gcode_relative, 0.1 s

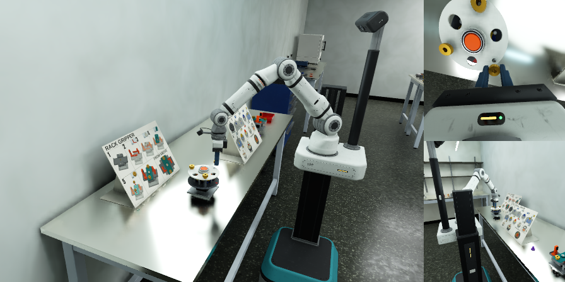R 432 -461 141, 0 0 -100, -93 -37 0, 24. Base. Camera 1668 6 763, -86 -35 -36, -39 92 4

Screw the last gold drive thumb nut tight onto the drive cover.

G91 G1 X0.3 Y-1.0 Z-3.1 A0.0 B0.0 C0.0 S0.4
